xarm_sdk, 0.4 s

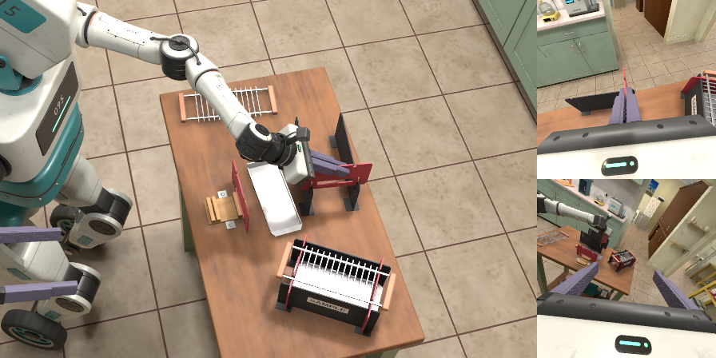R 337 -390 1267, 81 47 -35, 58 -75 32, 128. L 776 89 1026, 75 32 -58, 39 -92 0, 3. Camera 757 -873 2529, -8 51 -86, 97 25 6
right.set_servo_cartesian([337.0, -389.9, 1266.8, 138.1, -61.8, 75.8])
right.set_gripper_position(850)
left.set_servo_cartesian([776.5, 89.2, 1026.3, 180.0, -54.6, 23.0])
left.set_gripper_position(18)

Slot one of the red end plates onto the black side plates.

right.set_servo_cartesian([336.7, -389.9, 1266.8, 138.0, -61.8, 75.7])
left.set_servo_cartesian([776.3, 88.9, 993.4, 180.0, -54.6, 23.0])
left.set_gripper_position(0)
